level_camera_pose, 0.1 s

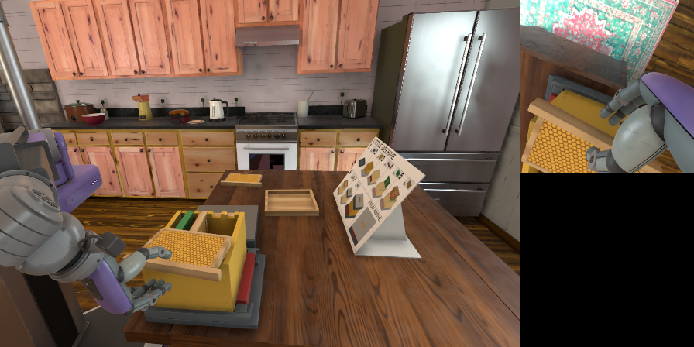R -177 321 355, 44 36 82, -10 93 -36, 39, tips 15 18 122, 21 73 123, 4 71 123, -12 73 120, -28 86 105. Base. Camera 494, -1 37 93, 100 3 0
R456580339544536582490593464039t500500500i500500500m500500500r500500500l500500500 B500500500

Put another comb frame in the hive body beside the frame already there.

R456581338546520587494598480033t500501499i500496499m500498499r500498500l500494502
